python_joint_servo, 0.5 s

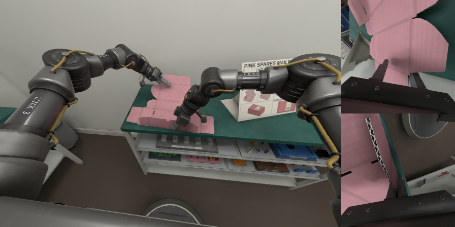R joints 101 13 -106 99 -49 15 97, 489 28 22, -10 43 -90, -99 7 14, 3. L joints 100 18 -114 51 -31 47 114, 742 102 108, 15 -72 -67, 65 59 -48, 52. Torso joints 587. Base. Head 6 46. Camera 130 9 484, 70 7 -71, 11 -99 0
right.servo_j([1.758, 0.226, -1.852, 1.727, -0.852, 0.259, 1.685])
right.gripper.move(0.003)
left.servo_j([1.747, 0.322, -1.988, 0.886, -0.537, 0.821, 1.987])
left.gripper.move(0.052)
torso.move(0.587)
base.move(0.000, 0.000, 0.000)
head.move(0.107, 0.796)

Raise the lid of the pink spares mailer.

right.servo_j([1.756, 0.222, -1.856, 1.720, -0.850, 0.259, 1.674])
right.gripper.move(0.000)
left.servo_j([1.880, 0.398, -2.069, 1.102, -0.517, 0.868, 1.727])
left.gripper.move(0.044)
